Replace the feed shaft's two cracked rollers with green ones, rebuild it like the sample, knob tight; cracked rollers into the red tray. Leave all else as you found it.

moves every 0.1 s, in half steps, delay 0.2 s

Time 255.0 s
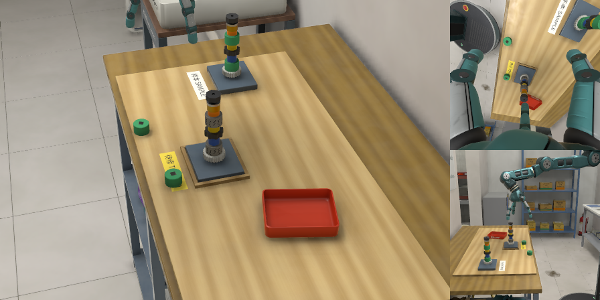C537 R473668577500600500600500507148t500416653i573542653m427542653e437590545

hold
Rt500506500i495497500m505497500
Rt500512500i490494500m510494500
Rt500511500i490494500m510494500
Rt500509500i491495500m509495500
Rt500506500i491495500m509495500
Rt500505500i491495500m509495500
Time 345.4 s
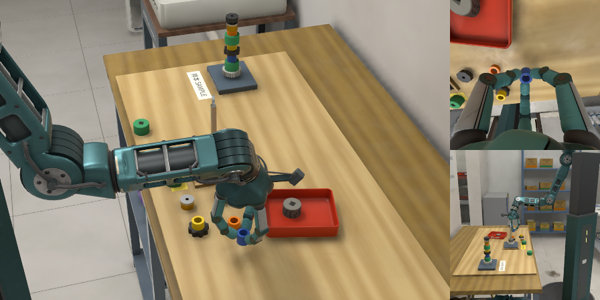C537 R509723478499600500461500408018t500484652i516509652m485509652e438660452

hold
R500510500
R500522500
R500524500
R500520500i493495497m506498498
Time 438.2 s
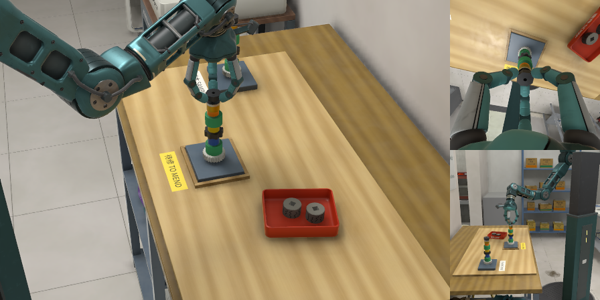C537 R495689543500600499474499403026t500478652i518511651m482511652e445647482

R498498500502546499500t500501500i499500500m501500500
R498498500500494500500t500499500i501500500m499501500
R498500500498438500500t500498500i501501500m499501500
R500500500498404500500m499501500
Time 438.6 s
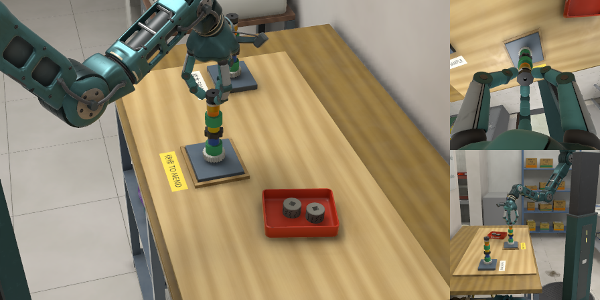C537 R495689543500600500452500412028t500477652i520511652m481511652e442649482

R502500500500392502500
R502500500500392502500
R502500500502392500500i500500499
R500500500502392500500m498501500
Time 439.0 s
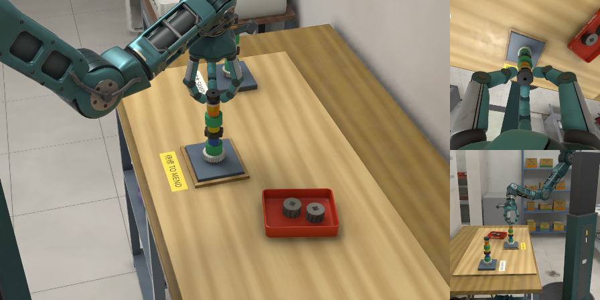C537 R495689543500600499526499403031t500476652i521512652m480512652e450643484

R500498500500392500500
R500498500500398500500t500504500i503501501m500500501
R500498502500410502500t500503499i498499500m505497498
R501500502500420502500t500505498i494496498m509495496
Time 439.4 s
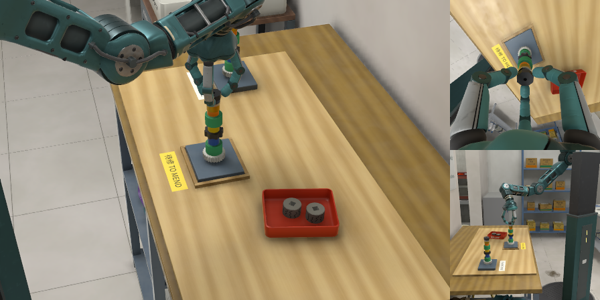C537 R495689543501600500588499452032t500476652i521512651m478512653e460630491

R500500500500464500500t500507497i490494496m512493495
R500500500500528500500
R498500500500566500500t500506498i494497498m509495497
R498500500500586498500t500507498i494496498m510494496
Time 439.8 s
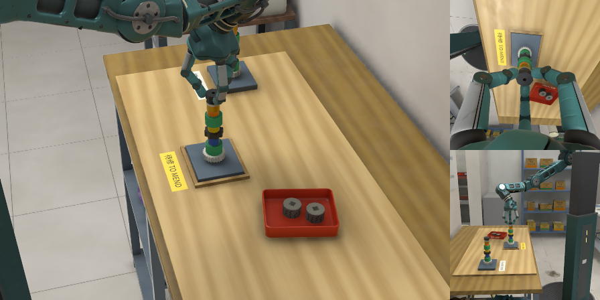C537 R495689543500600500595500467026t500478651i518510650m481511652e463623495

R498500500500600500500t500505498i495497498m508495496
R498502500500606500500i496498499m507496497
R498502500500608500500i495497498m508495497
R498500500500608500500t500506497i494496497m509494496
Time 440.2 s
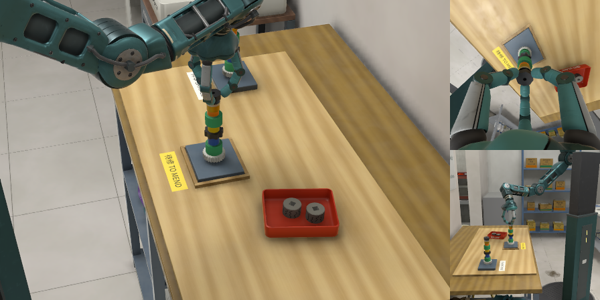C537 R495689543500600499555499417026t500479652i518511651m481511652e454639486

R498502500500608500500t500507497i493495497m509494495
R498502501500608498500m509494495
R498500501500606498500t500506498i495496498m508495497
R500500502500572498500t500502499i498498499m503498499
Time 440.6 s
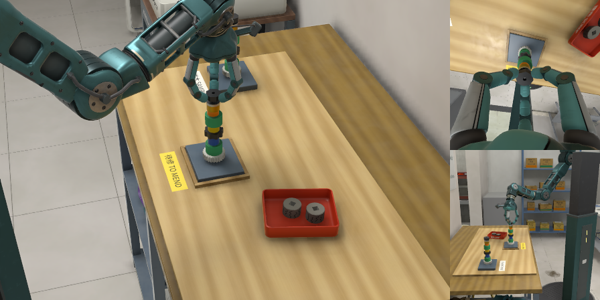C537 R495689543499600500477500403026t500479651i518511651m482511652e445648482

R500500502t500499500i501500500m499500500
R500500502498470500500
R500502500498420500500t500498500i501501500m498501500
R500502498498396500500
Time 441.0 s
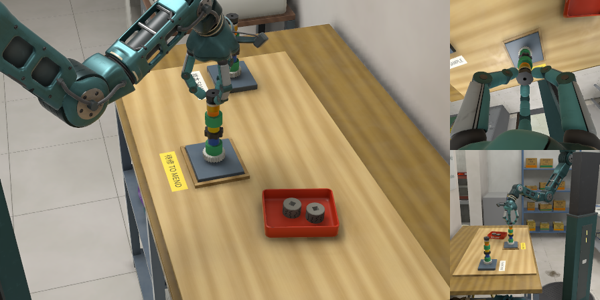C537 R495689543500600500456500410029t500477652i520512651m481511652e442649482

R500500500500392500500
R502500500500392502500
R502500500500392502500
R500498500502392500500
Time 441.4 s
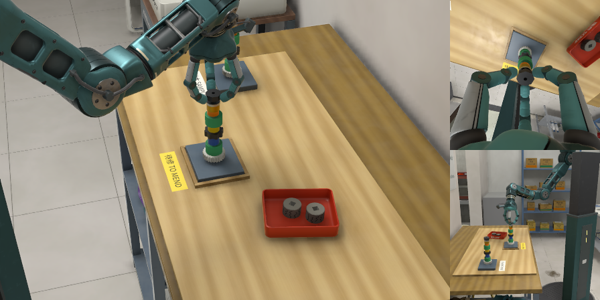C537 R495689543500600499534499406031t500476652i521512651m479512652e451643484

R502498500502392500500t500500501i501500501m501500500
R502500500500404500500t500503501i498499501m503498500
R500500502500418500500
R500500502500432500500t500501500i499499500m501499500
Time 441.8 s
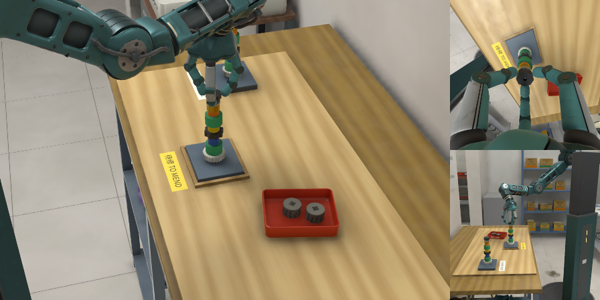C537 R495689543500600500591500458031t500476652i521512652m480512652e461628492

R500498500500482500500t500504498i495497498m505497498
R500498500500540500500t500507496i492495496m510494495
R499500498500570500500t500506497i494497497m509495496
R499500498500588500500t500505498
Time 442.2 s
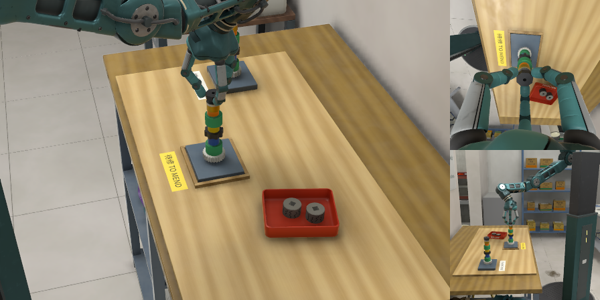C537 R495689543500600500596500471026t500478652i518510652m481511652e462625495

R499500498500602500500
R499500498500608500500i494497497m509495496
R499500498500608500500t500506498i493496497m510494496
R498500500500608500500t500507497i492496496m511494495
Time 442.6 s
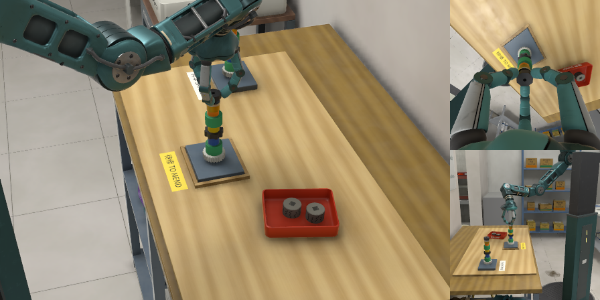C537 R495689543500600499552499414026t500478652i518510651m481511652e454640486

R498500500500608500500
R496500499500608498500
R496500499500600498500t500505498i494497497m508495496
R498500501500564498500t500502499i498499499m503498499
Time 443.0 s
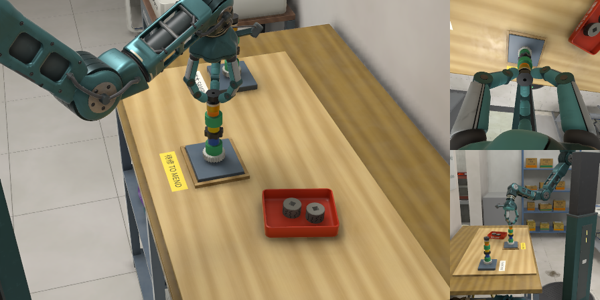C537 R495689543499600500473499404025t500478652i518510651m481511652e444648482

Rt500499500i501500500m499500500
R498500501498504500500m499501500
R498500500t500498500i501501500m498501500
Rt500498500
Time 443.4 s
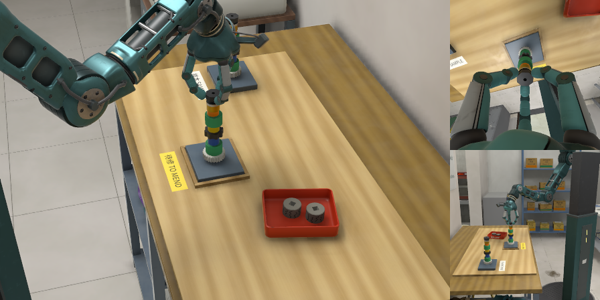C537 R495689543500600500446500416029t500477652i520511651m480511652e441649482

hold
hold
hold
R500500500500454500500
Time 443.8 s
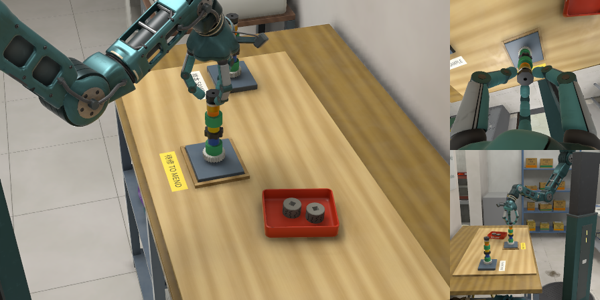C537 R495689543500600500447500415032t500475652i521512652m479512652e441649482

R500500500500408500500i500500499
R502500500500394500500
R502500500502392500500
R502498500502392500500
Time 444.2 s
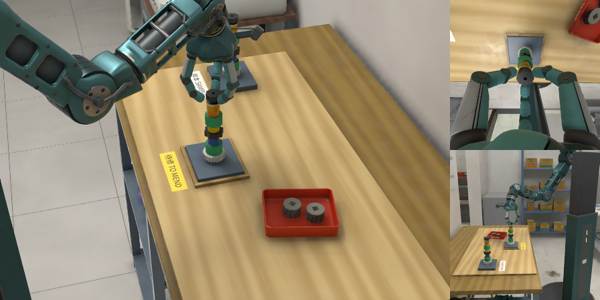C537 R495690543500600499498499400032t500475652i521512651m479512652e447646482

R502498500500392500500
R502498500500392500500i500500501m499501500
R502498500500394502500t500502501i501501502m502499500
R500500500500406502500t500504501i499499502m503498500
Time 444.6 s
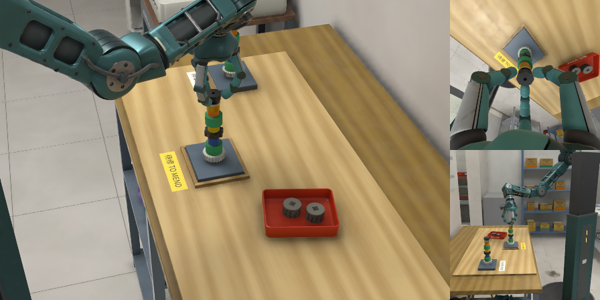C537 R495689543501600500579499438032t500475652i521512651m479512652e457636488

R500500502500418500500t500504500i497498501
R500500500500442500500t500502499i499499499
R500498500500500500500t500504498i496497497m506497497
R500500500500554500500t500507497i492495496m511494495
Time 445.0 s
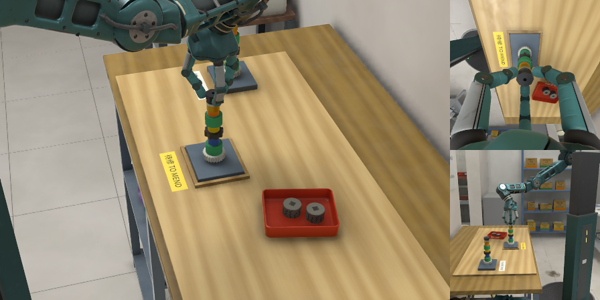C537 R495689543500600500599500484029t500478653i520511653m480512653e464620497

R500502500500580500500t500504498i496498498m507496496
R498500500500596500500t500504498m507496496
R498500500500606498500i496498498m508496496
R500500500502608499500t500506498i494497498m509495496
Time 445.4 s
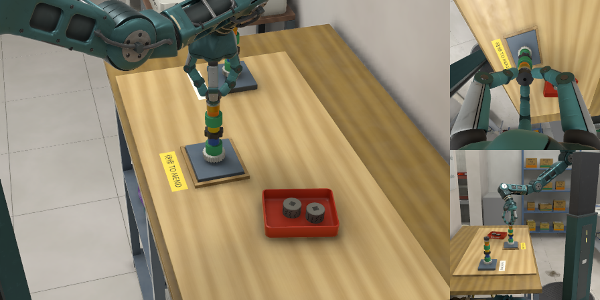C537 R495689543500600499576499435027t500478652i519511651m481511652e458634489

R500500500502606500500i493496498m509495496
R498500500500608500500t500507497i492496497m511494495
R498500500500608500500
R498500500500608500500
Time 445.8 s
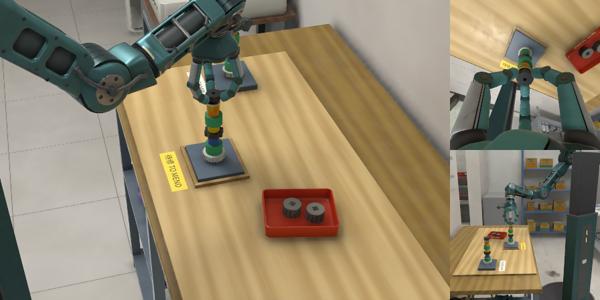C537 R495690543500600500505500400026t500479652i518510651m481511652e448646483

R500500502500588500500t500504498i496498498m506497497
R500498502500546498500t500501500i499500500m501500500
R498498500500492500500t500499500i501500500m499500500
R500500500500438500500t500498500i501501500m499501500
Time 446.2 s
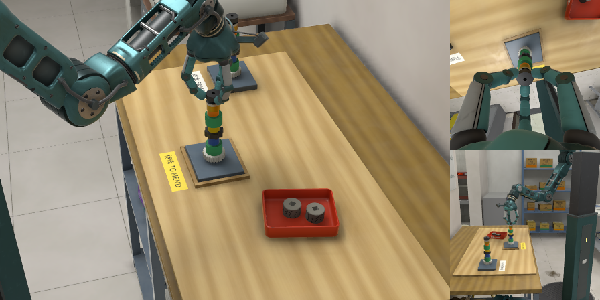C537 R495689543500600500447500415027t500478652i519511651m481511652e441649482

R500502500500404500500t500498500i501501500m498501500
R500500500500392500500t500498500
R500500500500390502500
R502500500500392502500
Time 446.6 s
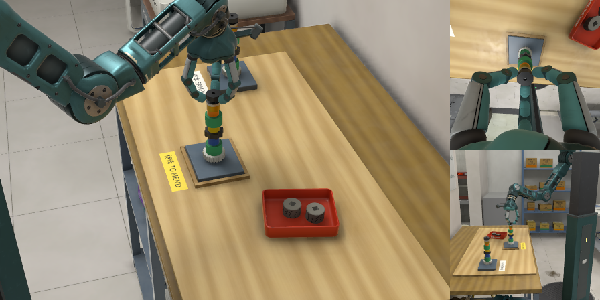C537 R495690543500600500506500400031t500476652i521512652m479512652e447646482

R502498500500392500500t500499500i501500500m499501500
R502498500500392500500
R500500500500398500500t500504500m503498500
R500500500502412500500
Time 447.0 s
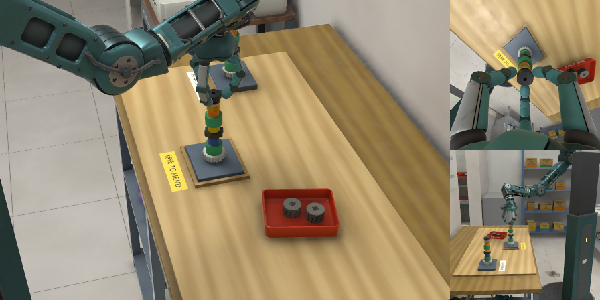C537 R495690543501600499578499437033t500475652i521512652m478513652e458634489

R500500502500422502500i501501500
R500498502500460500500t500502499i496498499m503498498
R498498500500520500500t500505497i491495497m507496496
R499502498500560500500t500505498m508495496
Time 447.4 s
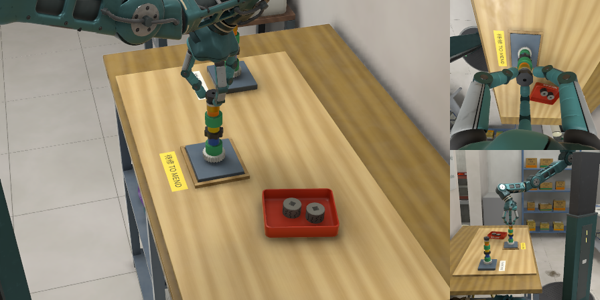C537 R495689543500600500599500485030t500478652i521512652m480512653e464620497

R499500498500582500500
R499500498500598500500t500503499i495497498
R499500498500606500500t500505498i494497498
R498500500500608500500i493496497m509495496
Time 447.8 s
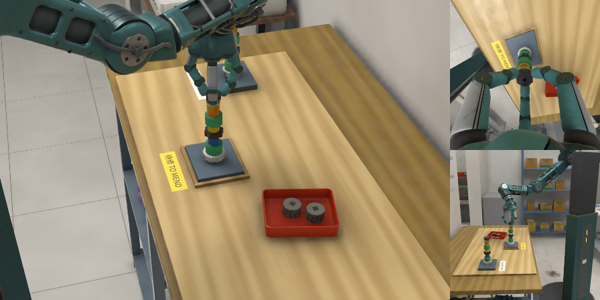C537 R495690543500600499567499425026t500478652i518511651m481511652e457635489

R496500499500608500500t500506497i492495496
R496500499500608498500
R496500499500608498500m509494496
R496500499500608498500t500506498m509495496
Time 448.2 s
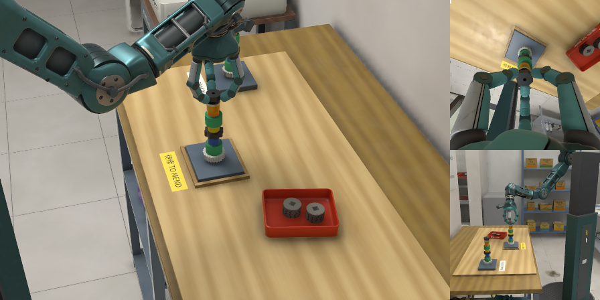C537 R495690543500600499501499400026t500479651i518511651m481511652e447646483

R498500501500580498500t500503499i496498498m504497498
R498500501500538498500t500501500i500500501m499500500
R498500501500482500500t500499500i501500500
R498500501498428500500t500498500i501501500m498501500
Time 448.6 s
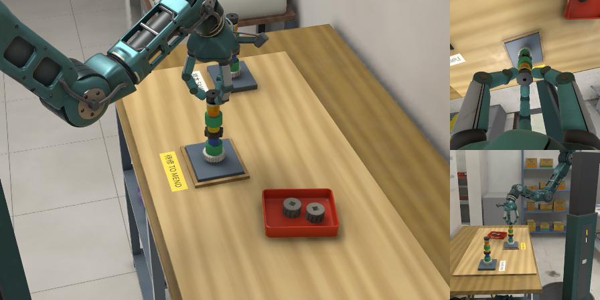C537 R495690543500600500447500415027t500478652i519511651m481511652e441649482

R500502500498400500500
R502500500500392500500
R502500500500392500500
R502500500500392500500
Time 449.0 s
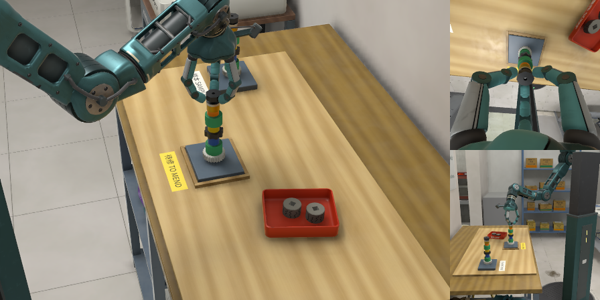C537 R495690543500600499510499401031t500476652i521512652m479512652e448645483

R500498500500392502500
R500498500501392502500t500499501i501501501m499501501
R502498500502400500500t500501501i500500501m501500501
R500500500500414500500t500502499i497498499m503498499
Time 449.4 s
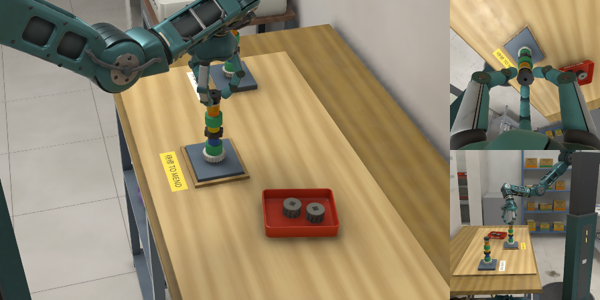C537 R495690543500600500580500440032t500476652i521512652m479512652e458633490

R500500500500426500500t500507497i491495496m509495496
R500500500500472500500t500509497i489493495m511494495
R500498502500530500500t500505498i493496497m507496497
R500498500500566500500t500504499i495497498
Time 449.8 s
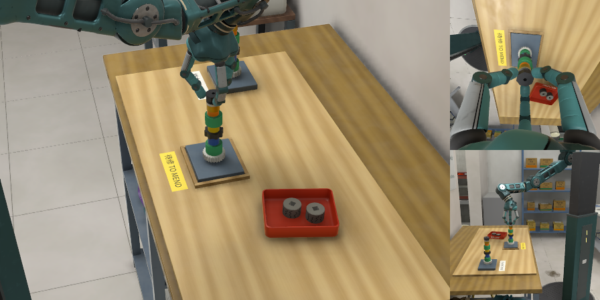C537 R495690543500600500599500483026t500478651i518511651m481511651e464621497

R500498500500586500500i494497498
R500500500500600500500t500505498
R500500500500606498500i493496497m507496497
R500500500500608498500t500506497i492496496m509495496
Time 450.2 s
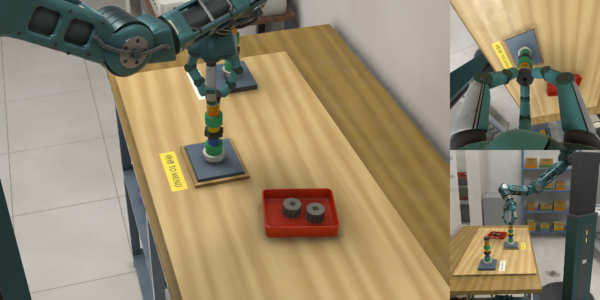C537 R495690543500600499571500429026t500478652i518511651m481511652e457635488

R498500500500608500500t500507497i491495496
R498498500500608500500
R498498500500608500500
R498500500500604498500t500506498i492496497m508495497
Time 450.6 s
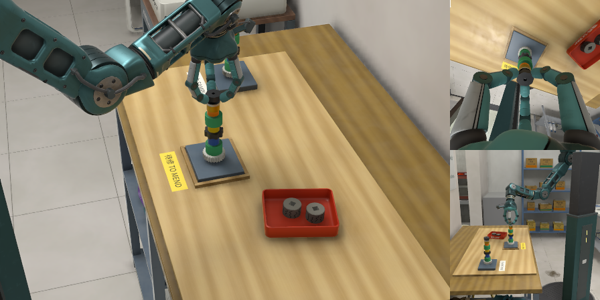C537 R495690543500600499486499401026t500479651i518511651m481511651e447646482

R498498500500572498500t500502499i497498499m503498499
R498498500502530500500t500499500i501500500m499500500
R500500500500506500500t500499500
Rt500498500i501501500m498501500
